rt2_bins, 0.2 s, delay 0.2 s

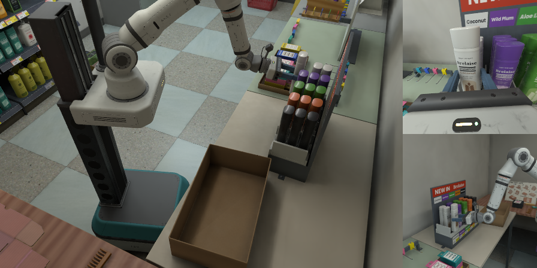R 728 170 216, 98 -12 -17, -12 -99 1, 49. Base. Camera 456 -936 937, -8 70 -71, 99 11 -1

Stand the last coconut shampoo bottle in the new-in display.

0 132 127 122 128 128 128 155 128 128 128
